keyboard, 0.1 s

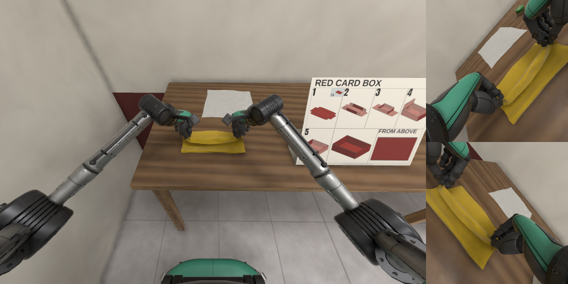R 96 449 434, 1 100 0, -31 1 95, 0, tips 17 43 124, 22 54 126, 4 46 125, -13 46 122, -27 49 109. L -102 448 435, 1 100 0, -32 1 -95, 0, tips 15 -40 124, 22 -51 126, 4 -46 125, -13 -47 122, -28 -49 109. Base. Head 0 42. Camera 1305, 0 75 66, 100 0 0

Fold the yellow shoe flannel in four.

R> d1 f4 w4 L> f4 w4
